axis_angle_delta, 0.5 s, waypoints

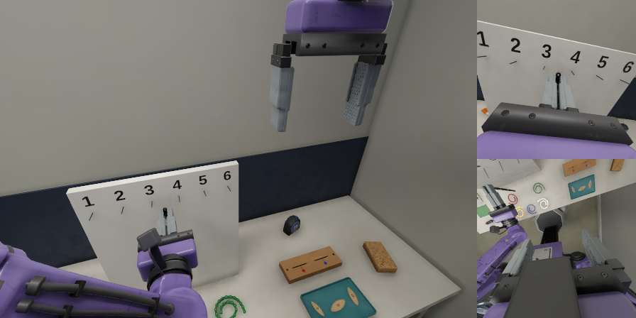R 387 -173 621, 0 0 -100, 0 -100 0, 94. L 512 64 370, 99 12 1, 12 -99 0, 7. Camera 138 -18 713, 85 -18 -49, -20 -98 0

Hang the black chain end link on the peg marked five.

right position: 0.0 -0.1 0.0; rotation: 0.97 -0.15 -0.18 0.1
left position: 0.9 -8.3 0.0; rotation: -0.01 0.43 -0.90 0.2; gripper: 0.0
